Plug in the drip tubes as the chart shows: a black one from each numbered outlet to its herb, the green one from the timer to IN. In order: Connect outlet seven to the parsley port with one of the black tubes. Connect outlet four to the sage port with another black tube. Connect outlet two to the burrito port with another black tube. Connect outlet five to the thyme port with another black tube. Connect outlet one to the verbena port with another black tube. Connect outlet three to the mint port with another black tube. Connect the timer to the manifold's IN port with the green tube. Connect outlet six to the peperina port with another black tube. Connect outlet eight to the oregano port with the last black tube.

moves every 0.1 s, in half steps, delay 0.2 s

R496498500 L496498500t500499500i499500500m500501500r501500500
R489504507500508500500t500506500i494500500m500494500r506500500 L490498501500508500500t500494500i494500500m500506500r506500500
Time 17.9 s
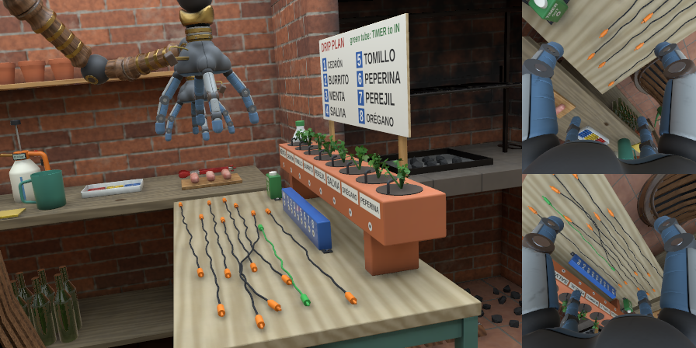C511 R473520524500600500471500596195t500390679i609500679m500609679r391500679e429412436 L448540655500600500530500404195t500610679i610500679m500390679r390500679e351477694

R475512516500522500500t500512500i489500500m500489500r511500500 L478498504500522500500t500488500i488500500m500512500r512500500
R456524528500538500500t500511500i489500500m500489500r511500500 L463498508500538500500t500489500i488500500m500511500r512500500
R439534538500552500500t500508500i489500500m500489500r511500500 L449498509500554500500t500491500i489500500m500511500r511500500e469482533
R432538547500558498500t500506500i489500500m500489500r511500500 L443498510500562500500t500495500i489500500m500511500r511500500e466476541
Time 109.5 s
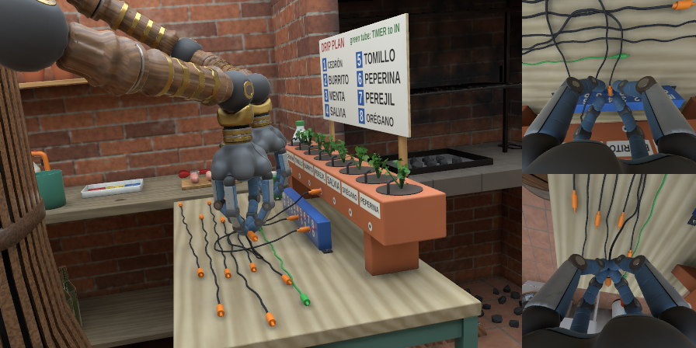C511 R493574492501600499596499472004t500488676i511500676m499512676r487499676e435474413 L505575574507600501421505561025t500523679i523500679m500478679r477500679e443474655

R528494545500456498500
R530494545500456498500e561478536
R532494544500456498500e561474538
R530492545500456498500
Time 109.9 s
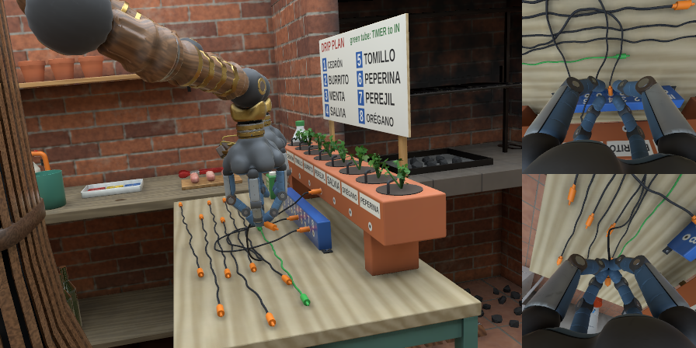C511 R500573501502600498600498506004t500488676i511500676m499512676r487499676e448469419 L505575574507600501421505561025t500523679i523500679m500478679r477500679e443474655

R530492545500456498500
R532494544500456498500
R530494545500456498500
R531494542500456498500
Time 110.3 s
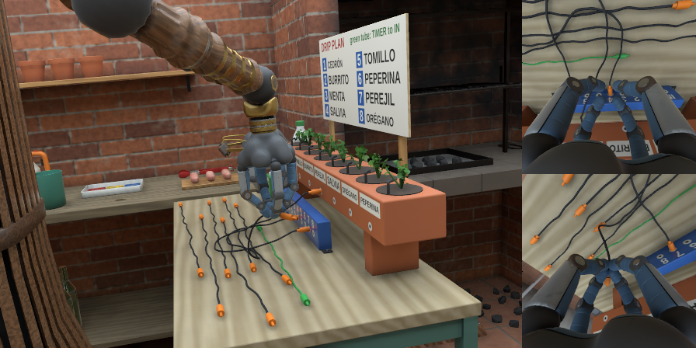C511 R508572511503600498592498539004t500488676i511501675m499512676r487499676e459465428 L505575574507600501421505561025t500523679i523500679m500478679r477500679e443474655

R531494542502456498500e544478544
R532494544502456498500
R532494544499460496500
R530498547500468498500
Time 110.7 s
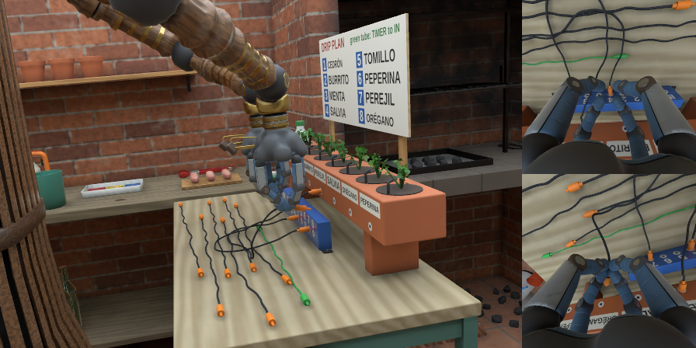C511 R515571521505600500573497568004t500488676i511501675m499512676r487499676e468460437 L505575574507600501421505561025t500523679i523500679m500478679r477500679e443474655

R524504546502478500500
R517510531502490498500
R509512514
R505506505
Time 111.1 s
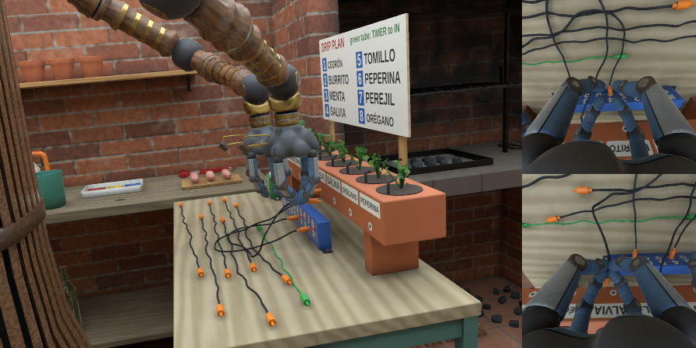C511 R522572530505600501557496582004t500488676i511501675m499511676r487498676e473460445 L505575574507600501421505561025t500523679i523500679m500478679r477500679e443474655

hold
hold
hold
hold
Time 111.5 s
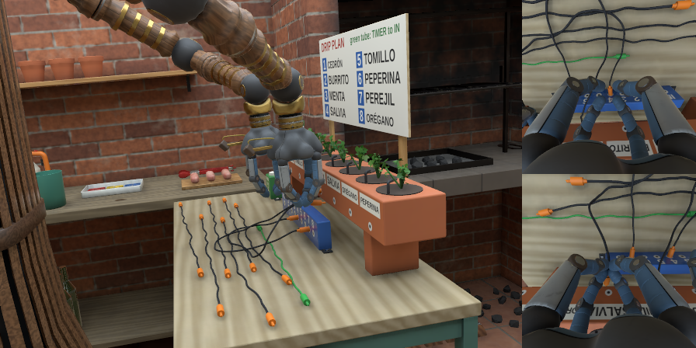C511 R523574531506600501557496582004t500488676i511501675m499511676r487498676e473460446 L505575574507600501421505561025t500523679i523500679m500478679r477500679e443474655

R500500502501496496500
R505500503500494492500
R511502502502490489500e505496503
R513502503503488487500
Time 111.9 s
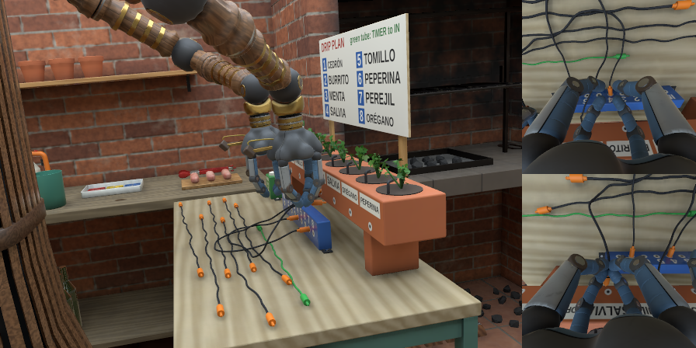C511 R524574531509600502555494583004t500488676i511501675m499512676r488498676e473460446 L505575574507600501421505561025t500523679i523500679m500478679r477500679e443474655

R513502503504490489500
R511504504502494491500
R509504504
R509504504
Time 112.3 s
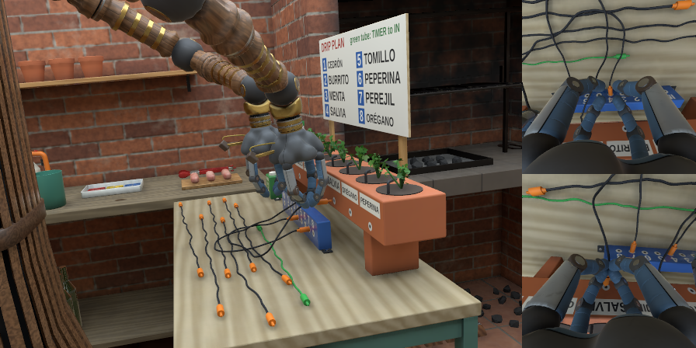C511 R528575532516599505548488587003t500488676i510501675m498511676r489497676e473460445 L505575574507600501421505561025t500523679i523500679m500478679r477500679e443474655

R509502502t500519487i471499478m502471478r529503478
R507500503500500498500t500514491i478499485m502478484r522503485
R511496502501500496500t500509495i486499491m501485491r514503491
R515494501501502494500t500512493i482499488m501481488r518503488
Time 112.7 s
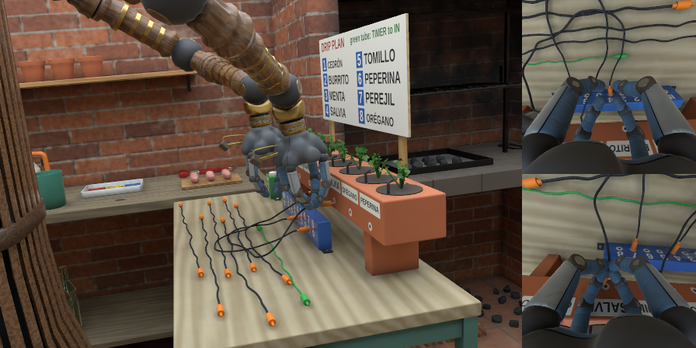C511 R530576533517598505547488587003t500488676i511501675m499511676r489497675e473461446 L505575574507600501421505561025t500523679i523500679m500478679r477500679e443474655

R518496498502504491500t500515491i478499485m501478485r522503485
R522496499502504489500t500518488i474499481m501474481r525503481
R521498502502504491500t500520486i470499478m501471478r529503478
R515498503502504491500t500523484i467499474m501468474r532503475
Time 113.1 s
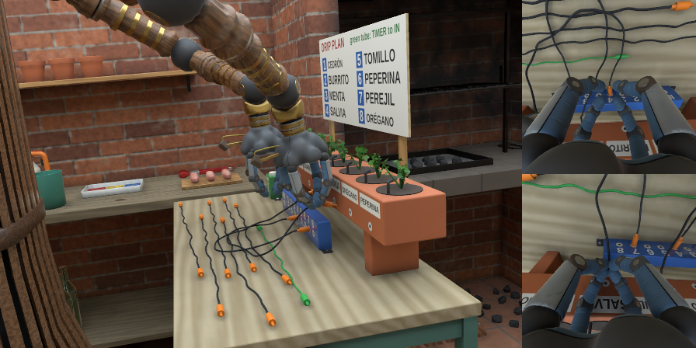C511 R533575533522597506548484586004t500488676i511501676m499511676r490497675e472462446 L505575574507600501421505561025t500523679i523500679m500478679r477500679e443474655

R511498502
R509498502501502496500
hold
hold
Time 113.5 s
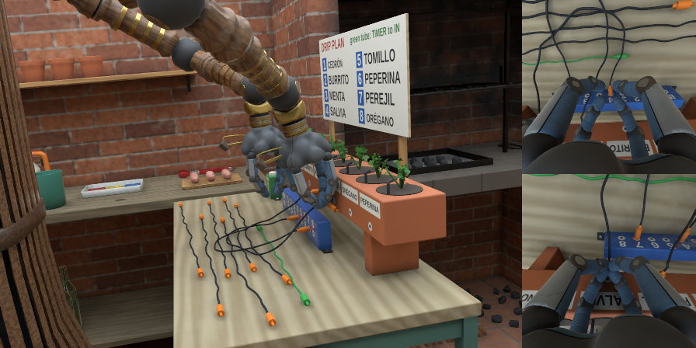C511 R535576533526596506550481584003t500488676i510501676m499511675r491497675e472463446 L505575574507600501421505561025t500523679i523500679m500478679r477500679e443474655

R504498501500498498500
hold
hold
R498496500
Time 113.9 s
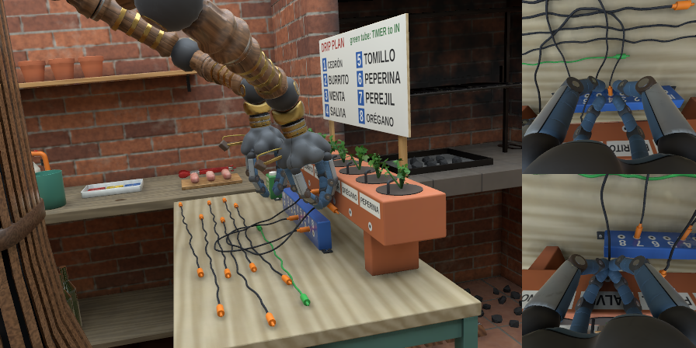C511 R535576533527596507550480584003t500488676i510501676m499511675r491496675e471463446 L505575574507600501421505561025t500523679i523500679m500478679r477500679e443474655

R491496498e505492503
R479496496
R469496496498500502500
R457496491499502504500t500521485i470499477m501470477r528503478
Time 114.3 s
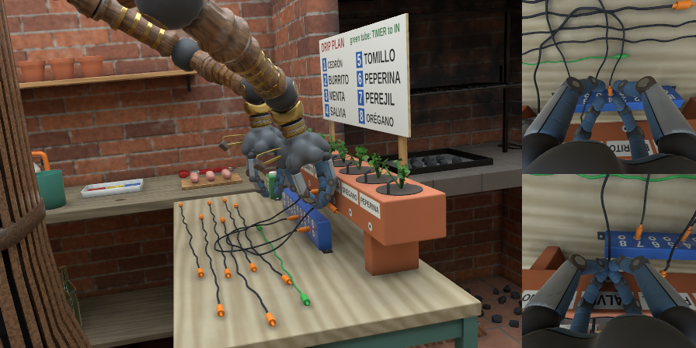C511 R534575533527596507550480584003t500488676i510501676m499511675r490497675e471462444 L505575574507600501421505561025t500523679i523500679m500478679r477500679e443474655

R448494486498502509500t500515490i477499484m501477484r521503485
R443496483498504511500t500510494i485499491m501485491r514503491
R445498483498504511500t500511493i483499489m501483489r515503490e495496487
R454500487498502509500t500514491i479499486m501479486r520503487
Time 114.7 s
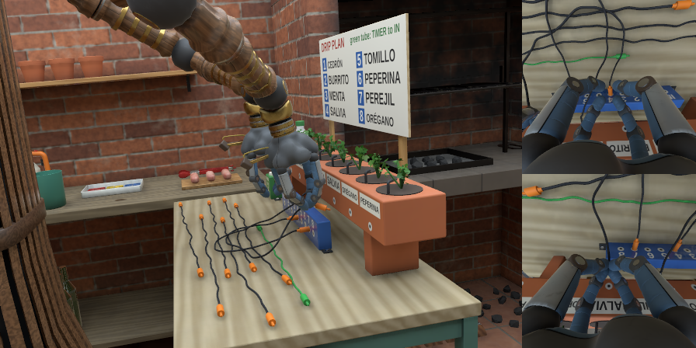C511 R524575530522597505552484584004t500487676i511501676m499511676r490497675e468463440 L505575574507600501421505561025t500523679i523500679m500478679r477500679e443474655

R468498492497502507500t500517489i475499482m501475482r523503483
R483498495i476499483m501476483r522503484
Rt500511494i484499490m501484490r515503491
Rt500509495i487499492m501487492r512503492
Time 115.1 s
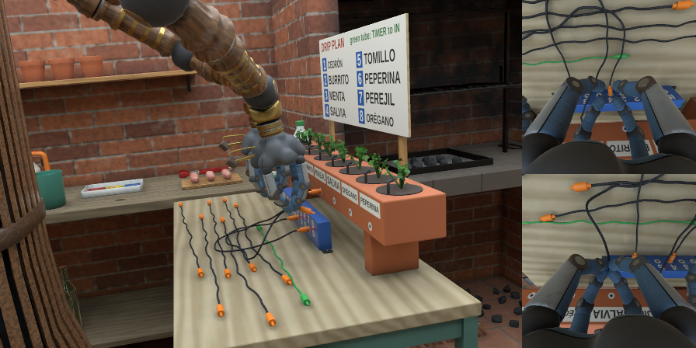C511 R516575527518598504554487583004t500488676i511501676m499511676r490497675e467462437 L505575574507600501421505561025t500523679i523500679m500478679r477500679e443474655

Rm501486492
Rr513503492
R498500500500500502500
R501506494505500505500i486499491
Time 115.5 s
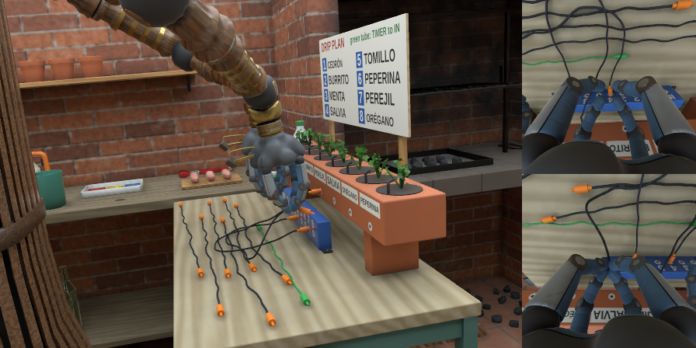C511 R516575527518598503555487583004t500487677i511501676m499511676r489497676e467462437 L505575574507600501421505561025t500523679i523500679m500478679r477500679e443474655

R505514487512498510500
R513522477521496514500t500511494i484499490m501484490r515503491
R516530470528496517500
R517534466530496518500t500514492i480499487m501480487r519503488
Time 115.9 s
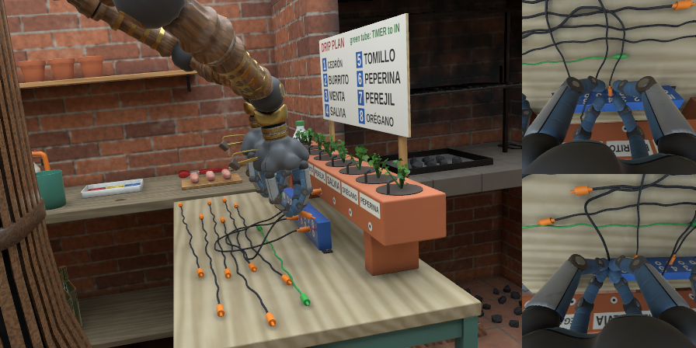C511 R518578525510599512554484582004t500487677i511501676m499511676r489497676e464463434 L505575574507600501421505561025t500523679i523500679m500478679r477500679e443474655

R518534468530498518500t500516490i476499484m501476484r523503484
R518534470528500519500t500519487i473499480m501472480r526503480
R515534474526500515500t500518488i474499482m501473482r525503482e481542516
R507532486518500508500t500516490i478499485m501477485r522503485
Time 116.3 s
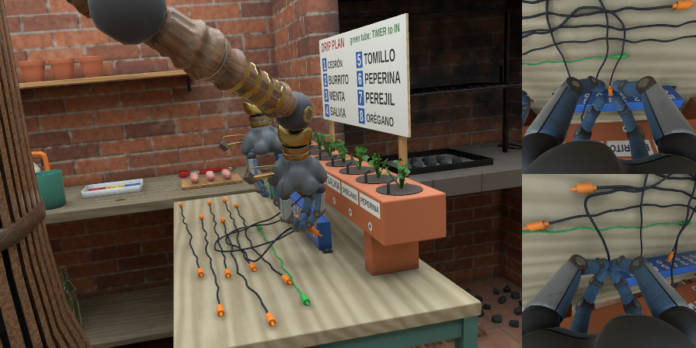C511 R522586518496594534556474579003t500488677i510501676m499511676r490497676e457470431 L505575574507600501421505561025t500523679i523500679m500478679r477500679e442474655

R501530494t500510494i486499491m501485491r514503491
R498526498502500500500r513503492
R493522497500500500500
R491516496498500502500m501485491
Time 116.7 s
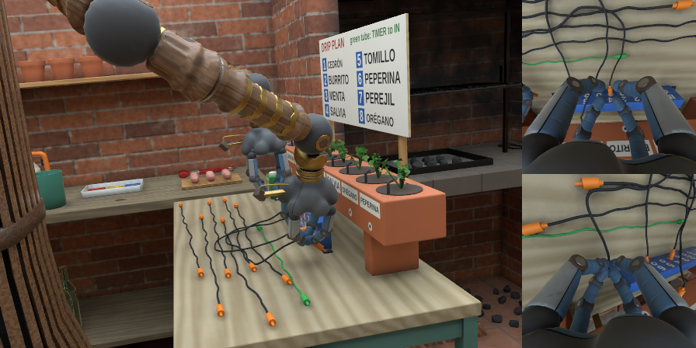C511 R523593516492590542557470576004t500488677i511501676m499511676r490497676e455477434 L505575574507600501421505561025t500523679i523500679m500478679r477500679e442474655

R491512494
R490510492498500502500
R490510492
R490510492498500502500
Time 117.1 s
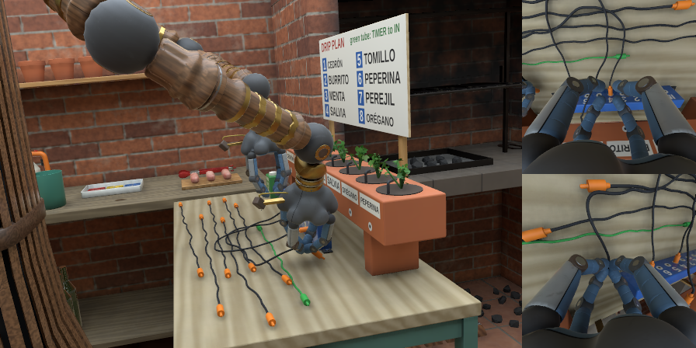C511 R522597514490590541557471577004t500488677i511501676m499511676r489497676e454479435 L505575574507600501421505561025t500523679i523500679m500478679r477500679e442474655

R490510492498500502500
R490510492498500502500
R488510492498500502500
R491508494495500507500
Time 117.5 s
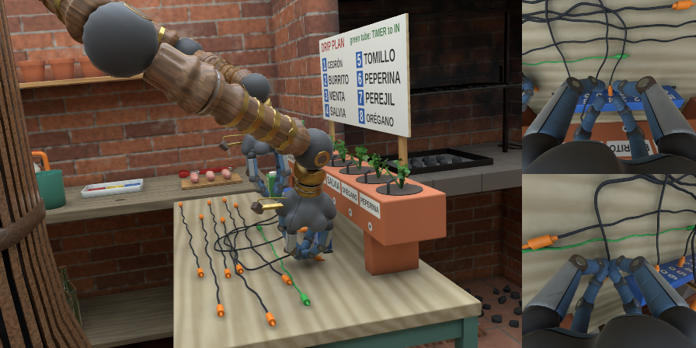C511 R520600512489591541558473577004t500487677i511501676m499511676r489497676e453480435 L505575574507600501421505561025t500523679i523500679m500478679r477500679e442474655

R493506495492500512500i485499491r515503491e531492532
R498502500486498519500r514503491
R498498502481498525500
R501490506480498521500t500512493i483499490m501483490r516503490
